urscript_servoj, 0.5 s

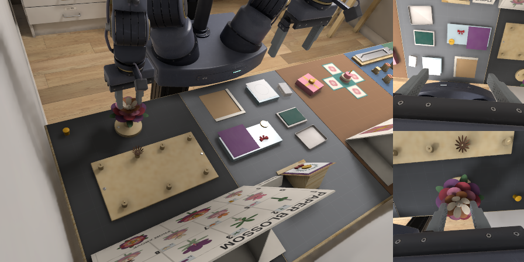R joints 32 1 -4 129 -25 42 -19, 257 -381 110, -1 1 -100, 1 -100 -1, 42. L joints -44 24 -2 88 -14 82 46, 377 -5 308, 0 0 -100, 0 -100 0, 110. Torso joints 502. Base. Camera 753 -570 677, -47 43 -77, 47 86 20
servoj([0.5498, 0.0144, -0.0699, 2.2534, -0.4334, 0.7285, -0.3240]) # right
rq_move(157) # right
servoj([-0.7649, 0.4244, -0.0346, 1.5305, -0.2461, 1.4314, 0.7963]) # left
rq_move(0) # left
set_torso([0.502])
set_base([0.000, 0.000, 0.0000])

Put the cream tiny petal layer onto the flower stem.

servoj([0.5506, 0.0170, -0.0707, 2.2540, -0.4338, 0.7263, -0.3240]) # right
rq_move(121) # right
set_base([0.000, 0.000, -0.0001])
